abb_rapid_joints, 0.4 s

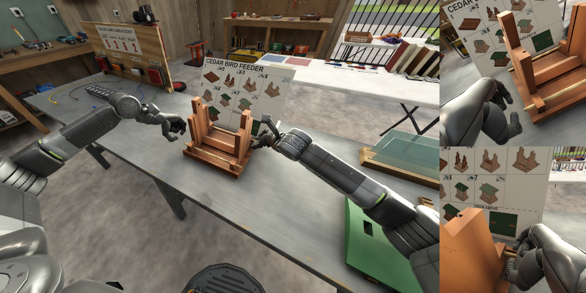R joints 67 25 -67 96 31 -61 97, 599 19 39, 16 61 -77, 97 -25 0, 8, tips 18 30 106, 18 64 108, 6 43 74, -10 40 66, -22 40 58. L joints 62 68 -50 99 88 -60 15, 521 316 68, -8 -30 -95, -97 26 0, 8, tips 18 -30 106, 18 -63 108, 7 -43 74, -10 -40 66, -22 -39 59. Torso joints 231. Base. Head 16 40. Camera 125 25 480, 67 21 -71, 27 -96 -3
T_ROB_R: MoveAbsJ [67.1,24.7,-66.6,95.9,31.3,-61.2,96.7], vmax, fine, tool0;
T_ROB_R: g_MoveTo 8.2;
T_ROB_R: Set_thumb [17.5,30.3,106.2];
T_ROB_R: Set_index [17.7,63.7,107.5];
T_ROB_R: Set_middle [6.3,43.4,74.1];
T_ROB_R: Set_ring [-10.1,39.9,66.1];
T_ROB_R: Set_little [-22.0,40.1,58.3];
T_ROB_L: MoveAbsJ [62.3,68.2,-50.1,98.5,88.1,-60.4,14.9], vmax, fine, tool0;
T_ROB_L: g_MoveTo 8.1;
T_ROB_L: Set_thumb [17.6,-30.3,106.5];
T_ROB_L: Set_index [17.6,-63.4,108.1];
T_ROB_L: Set_middle [6.6,-43.4,74.3];
T_ROB_L: Set_ring [-9.8,-39.9,65.9];
T_ROB_L: Set_little [-21.8,-39.5,59.1];
Set_torso [230.5];
Set_base [0.0,0.0,0.0];
Set_head [15.6,39.8];

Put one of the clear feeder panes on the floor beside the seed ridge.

T_ROB_R: MoveAbsJ [69.4,28.9,-65.7,99.9,35.5,-62.9,96.0], vmax, fine, tool0;
T_ROB_R: g_MoveTo 8.3;
T_ROB_R: Set_thumb [17.5,30.5,106.1];
T_ROB_R: Set_index [17.5,63.5,107.4];
T_ROB_R: Set_middle [6.2,43.5,74.3];
T_ROB_R: Set_ring [-10.2,39.9,66.2];
T_ROB_R: Set_little [-21.4,39.6,58.8];
T_ROB_L: MoveAbsJ [62.3,68.2,-50.0,98.4,88.2,-60.4,14.8], vmax, fine, tool0;
T_ROB_L: g_MoveTo 8.3;
T_ROB_L: Set_index [17.3,-63.3,108.1];
T_ROB_L: Set_middle [6.5,-43.5,74.5];
T_ROB_L: Set_ring [-9.8,-40.3,66.0];
T_ROB_L: Set_little [-21.6,-39.5,59.2];
Set_base [0.2,0.2,0.0];
